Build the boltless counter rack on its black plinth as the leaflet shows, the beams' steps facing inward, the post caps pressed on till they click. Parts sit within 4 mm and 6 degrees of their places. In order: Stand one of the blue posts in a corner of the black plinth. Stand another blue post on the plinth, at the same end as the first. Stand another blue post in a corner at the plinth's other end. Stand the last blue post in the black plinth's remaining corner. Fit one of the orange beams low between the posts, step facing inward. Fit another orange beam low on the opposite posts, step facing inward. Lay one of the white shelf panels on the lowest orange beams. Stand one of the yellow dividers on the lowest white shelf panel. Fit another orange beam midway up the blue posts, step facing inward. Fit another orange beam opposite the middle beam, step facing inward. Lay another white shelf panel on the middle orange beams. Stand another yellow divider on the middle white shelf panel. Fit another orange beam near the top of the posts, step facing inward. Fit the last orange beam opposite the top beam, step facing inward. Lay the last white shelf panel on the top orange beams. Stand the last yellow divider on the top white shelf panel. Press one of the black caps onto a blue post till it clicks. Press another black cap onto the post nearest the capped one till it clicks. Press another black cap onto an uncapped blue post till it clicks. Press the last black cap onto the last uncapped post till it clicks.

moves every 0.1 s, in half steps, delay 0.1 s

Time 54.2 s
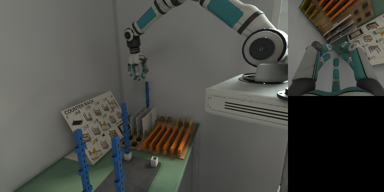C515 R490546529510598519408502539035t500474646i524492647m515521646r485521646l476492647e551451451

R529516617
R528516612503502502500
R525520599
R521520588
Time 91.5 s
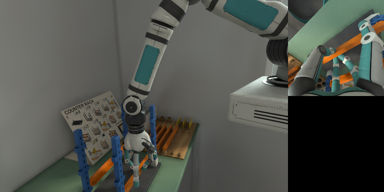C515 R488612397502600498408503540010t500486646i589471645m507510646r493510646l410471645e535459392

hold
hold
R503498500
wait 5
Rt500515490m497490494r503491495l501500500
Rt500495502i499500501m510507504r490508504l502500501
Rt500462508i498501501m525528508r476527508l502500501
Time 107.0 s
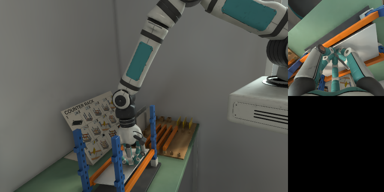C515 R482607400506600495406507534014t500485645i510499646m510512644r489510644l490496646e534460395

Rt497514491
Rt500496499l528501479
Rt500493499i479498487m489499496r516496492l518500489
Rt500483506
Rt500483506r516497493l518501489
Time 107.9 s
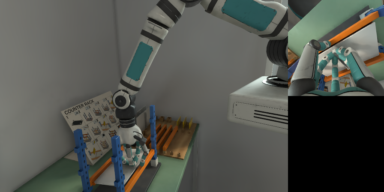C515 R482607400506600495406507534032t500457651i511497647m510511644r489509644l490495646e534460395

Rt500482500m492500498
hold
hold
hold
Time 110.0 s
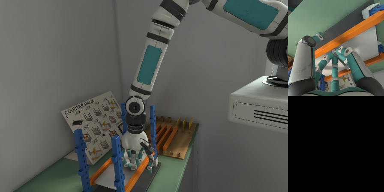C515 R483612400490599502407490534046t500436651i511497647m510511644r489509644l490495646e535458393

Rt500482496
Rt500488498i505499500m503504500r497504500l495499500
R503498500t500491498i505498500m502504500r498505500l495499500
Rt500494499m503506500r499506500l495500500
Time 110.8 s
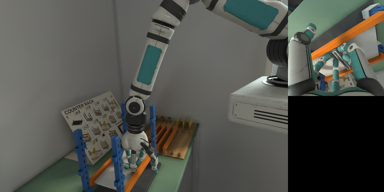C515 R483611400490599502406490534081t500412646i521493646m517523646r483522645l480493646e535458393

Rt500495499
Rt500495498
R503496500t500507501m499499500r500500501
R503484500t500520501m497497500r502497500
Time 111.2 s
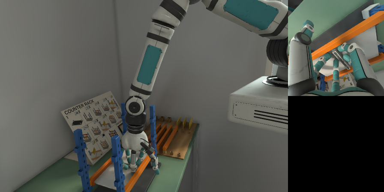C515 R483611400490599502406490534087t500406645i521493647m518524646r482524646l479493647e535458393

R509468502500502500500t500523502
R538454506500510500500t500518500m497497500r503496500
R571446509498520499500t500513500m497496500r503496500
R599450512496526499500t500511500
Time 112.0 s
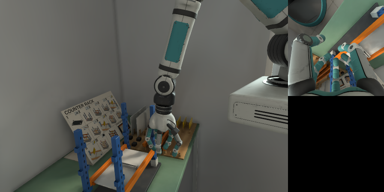C515 R513596405491600501421492561052t500444647i521493647m513519646r486519646l479493647e552439395

R603486566498540496500t500512500
R592492584498540496500t500511500
R580500596497540498500t500511500
R568506606497540498500t500511500
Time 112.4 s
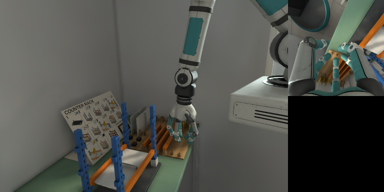C515 R534593420493600501443495582042t500459647i521493647m513519646r486519646l479493647e564434404

R557508613498538496500t500511500
R548512616498536496500t500511500
R540516620500536497500t500504500i499500500m499499500r501499500l501501499
R536518622500534497500t500504498i492503497m495493497r505493497l508503496
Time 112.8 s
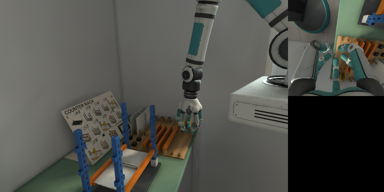C515 R546596445495600500469499595033t500472647i521493647m513519646r486519646l479493647e571436420

R533516623500534497500t500502500i500499500m500499500r500499500l499500500
R531516621500534497500t500503500i501500500r500501500l499500500
R531516621501534498500t500507497i493502496m496494496r504494496l507502496
R531516621502534497500t500501500i502500501m501502501r499502501l498499501
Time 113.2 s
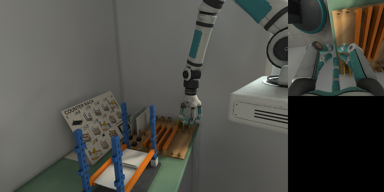C515 R553599472497600500495500600028t500475646i520494646m512516646r488517646l480494646e576443435

R531516619501534496500i501500500m500501500r499501500l499500500
R532518614500532497500t500505498i494502497m496495497r504495497l506502497
R531520611501532498500t500513494i483505490m490486490r511486490l517506490
R528522606501530498500t500514493i482506489m489484489r512484489l518506489
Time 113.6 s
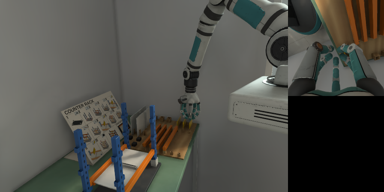C515 R560604498499600499521501598019t500480644i515495644m509513643r491513643l485495643e581453448

R525524596501528498500t500494503i508497504m505507504r495507504l492497504
R521528571501520498500t500491505i513497507m507511506r492510506l486497507
R513528545501512498500
R506516519503506500500m504505503r496505503
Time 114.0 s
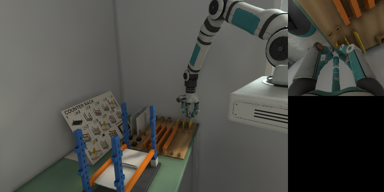C515 R565611518500600499539501592026t500478646i519494646m512516645r488516645l481494646e584467459

hold
hold
R501498498500500500500i501500500
hold
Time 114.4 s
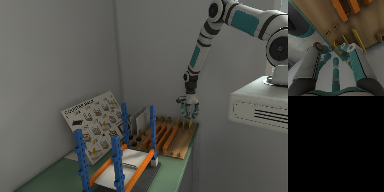C515 R566611518500600500540500592029t500477646i521493647m513518647r487518647l479493647e585468459

R501510498
R500532497
R498546499
R497550500
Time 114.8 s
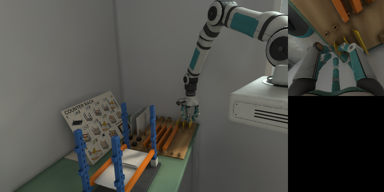C515 R565616518500600500540500592029t500477647i521493647m513518647r487518647l479493647e584471460

R498538499
R500516497
hold
R502498497
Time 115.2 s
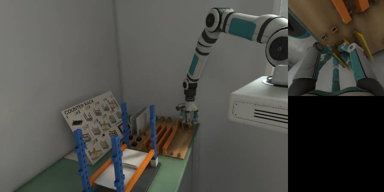C515 R565623519500600500540500592029t500477647i521493647m513518647r487518647l479493647e583477463

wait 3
R500498497
hold
R500498497
hold
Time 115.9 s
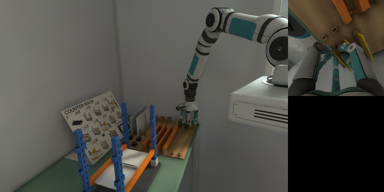C515 R565623519500600500540500592029t500477647i521493647m513518647r487518647l479493647e583477463

hold
Rt500502500i498501500m499498500r501499500l502500500
Rt500505500i495502500m497496500r503496500l505501500
hold
Rt500505500i495502500m496496500r503496500l505502500
Rt500505500i494502500m496495500r503496500l505502500
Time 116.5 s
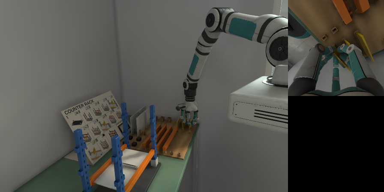C515 R565623518500600500540500592021t500482647i517495647m511515647r489515647l483494647e583477463

Rt500505500i495501500r503496500l505502500
Rt500501500i494502500m497495500r504495500l505502500
Rt500499499i494502499m499499499r501499499l506502499
Rt500499499i494502499l506502499
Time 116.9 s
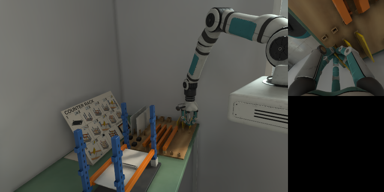C515 R565623518500600500540500592014t500484647i512496647m509511648r491512648l488496647e583477463

Ri493502502l506502500
Ri494502502l506502502
Rt500504499i494502496m495494497r504495497l505502497
Rt500508496i488504488m492490493r508490493l511503491
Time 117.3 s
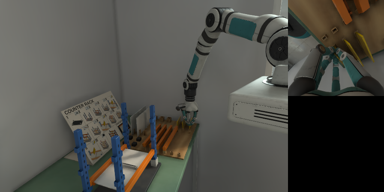C515 R565623518500600500540500592015t500484646i508497651m509512647r491512647l491497650e583477463

Rt500511494i484505484m489486490r511486490l515505486
Rt500509495i485505487m490488491r510488491l515504488
Ri487505491m491489492r509489493l513504491
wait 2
R501488498
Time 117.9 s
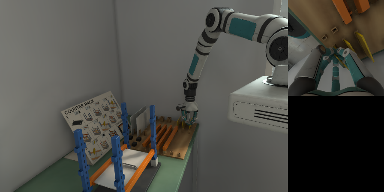C515 R565623519500600500540500592009t500486645i508497647m508509646r492509645l492497646e583477463

R501476498
R501464498i488505492r509490492l512504492
R496454495
R482436474500490500500
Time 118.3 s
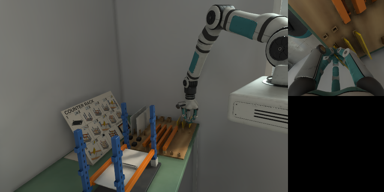C515 R565618519500600500540500592009t500486645i508497647m508509646r492509646l492497646e583473461

R465418446502480501500i488504492m490489491
R453414429502474504500
R447418420500472503500
R445422416500470503500t500509495i489504493r510490492l511504493
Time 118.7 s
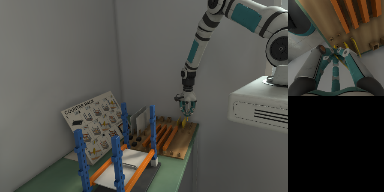C515 R556600507498600501525499597009t500486645i508497647m508509645r492509645l492497646e580453448

R444426415500468503500
R444426415500468503500
R442426414500468503500
R442426414502468504500
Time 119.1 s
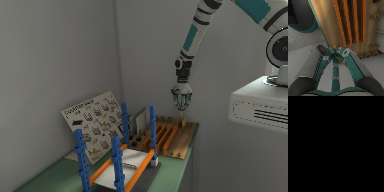C515 R543584488496600502501498600009t500486645i508497647m508509645r492509645l492497646e578439431

R444426415503468502500
R445426413502468501500i490504494m490488491r510489491l510503494
R444426415500468503500
R444426415500468503500
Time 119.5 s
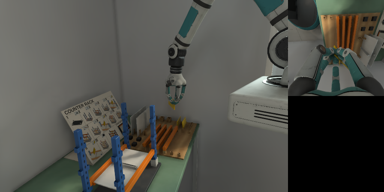C515 R530568469494600503477495597009t500486645i508497647m508508645r492509645l492497646e580429414

R445428416503468502500t500510494i489504493m489488490l511504493
R444432415503468502500
R441436413502466504500
R439444409503464502500l510503494
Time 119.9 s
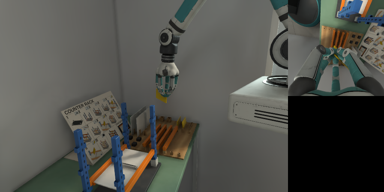C515 R519554452492600505456492590008t500486645i508496647m508508645r492509645l492497646e584424402

R437452405503464502500
R435468401503464502500
R433486399505462504500
R435514401505462504500
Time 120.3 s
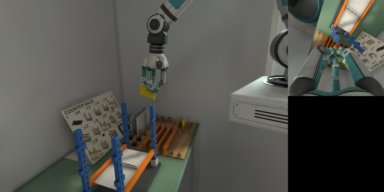C515 R504544431489599506434489574008t500487645i508496647m508508645r492509645l492497646e586422394

R440538407503464502500r511489490
R447562420503470502500
R457582435503474502500
R467592450503480502500
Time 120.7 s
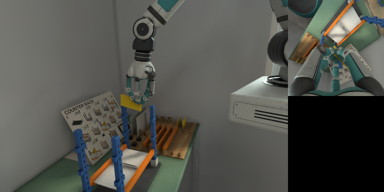C515 R490552410487599506417485553008t500486645i508496647m508508645r492509645l492497646e576425390

R475594464503486502500
R485594474502490501500
R490592483499492502500
R496588489
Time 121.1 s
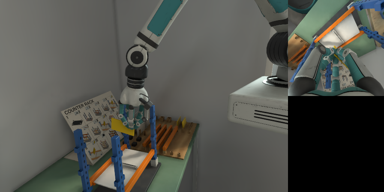C515 R483573401486599507411484542008t500486645i508496647m508508645r492509645l492497646e559434389

R499584494502498501500t500511493m488488489r511488490l509503494
R502576497502498501500
R503560500
R503532500
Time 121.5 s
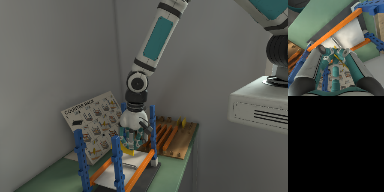C515 R482592399485599507410484540008t500487645i508496647m507508645r492509645l492497646e547444390

R504508501i490504494
hold
hold
hold
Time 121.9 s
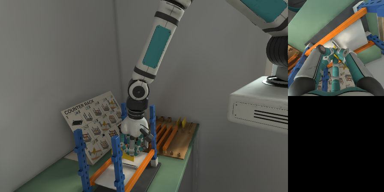C515 R482596399485599507410483540008t500487645i508497647m507508645r492509645l492497646e544447390

hold
hold
hold
R503498502m488487489r512488489
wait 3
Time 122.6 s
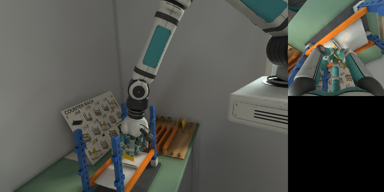C515 R482596400485599507410483540008t500487645i508496647m507508645r492509645l492497646e544447390

R504500498499500502500
R506504499
R507506500496500502500
R507508500495500504500
R507508500
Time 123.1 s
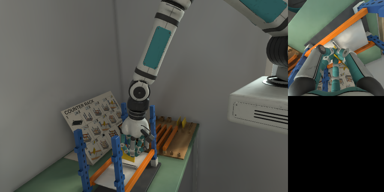C515 R483597399484599505410483540008t500487645i508496647m507508645r492509645l492497646e544447391

R506508499497500500500
R504508498
R503510500499500502500
R503510500
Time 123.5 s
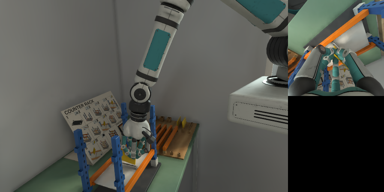C515 R483600399483599503410483540008t500487645i508496647m507508645r492509645l492497646e543448391

R506506499
R510502497
R507500498498500496500
R500498500496500489500
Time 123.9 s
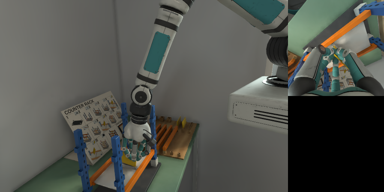C515 R484602399483598503410483540008t500487645i508496647m507508645r492509645l492497646e542449392

R495498504494500485500
R495500504493500482500
R498502503494500485500
R499506502
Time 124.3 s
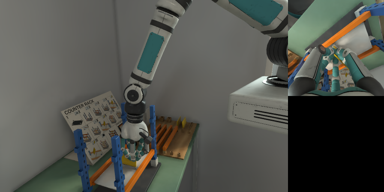C515 R483602399493600499409494541008t500487645i508496647m507508645r492508645l492497646e540452393

R502508501
R503506500
hold
hold
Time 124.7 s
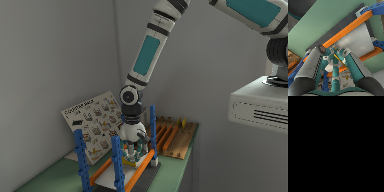C515 R483604400496600497409498541008t500487645i508496647m507508645r492508645l492497646e538454394

Rr510490491l508503495
Rt500504498i499501499m492493494r507493494l499500500
Rt500484506i529492507m506512505r493512505l468490509
Rt500449509i575477502m525538509r477535509l429478504
Rt500431503i594471487m539556504r464553505l410472489
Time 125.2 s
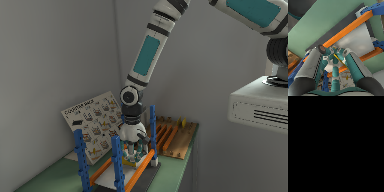C515 R483604400496600497409497541011t500484646i512495648m508509646r491509645l487495649e538454394

Rt500443496i577475477m535548499r464551498l428477480
Rt500472494i540487480m523530495r476533494l456486476
Rt500489496i517494488m513518494r486519494l480493485
Rt500495498i509497493l490497491
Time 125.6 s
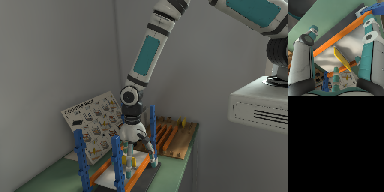C515 R483604399496600497409498541149t500415648i605466635m547565650r452566649l396466637e538454394

Ri506498495
R502496501t500501500m501501499r499501499l495498495
R502484501t500512499m498497499r502497499
R503468500t500514500m496494500r504494500
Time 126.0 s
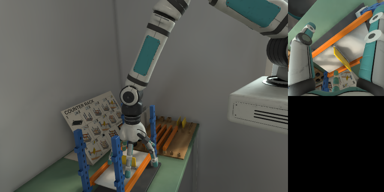C515 R483604400496600497409498541158t500411647i613463629m552572647r448572647l392465633e538454394

R507442500m495492499r505492499l496499496
R513418500t500506500m494492500r506492500
R529404502t500504500m494492500r506491500
R550404503t500504500m494492500r506491500
